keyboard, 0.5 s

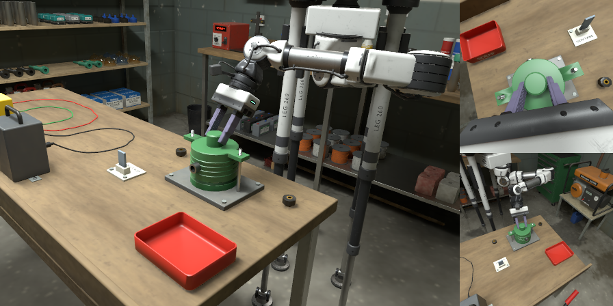R -16 323 845, -42 84 -34, -63 -1 77, 41. Base. Camera 455, 2 40 92, 100 -5 0

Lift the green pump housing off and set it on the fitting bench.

> a1 r76 x15
